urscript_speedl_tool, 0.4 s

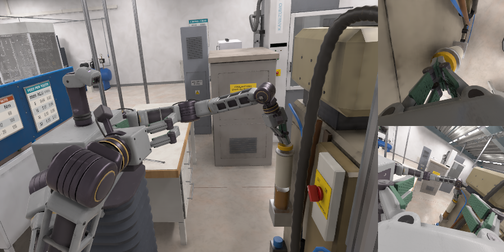R -103 200 542, 29 5 95, 95 -14 -29, 112. L 380 478 1004, 38 92 -5, -88 34 -32, 0. Camera 1729, -3 36 93, 100 8 0

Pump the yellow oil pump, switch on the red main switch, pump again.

speedl(in_tool([-0.117, 0.103, 0.064, -0.16, 0.37, 0.49]), a=5) # right
rq_move(0) # right
speedl(in_tool([0.019, -0.038, -0.100, 0.00, 0.00, 0.00]), a=5) # left
rq_move(254) # left
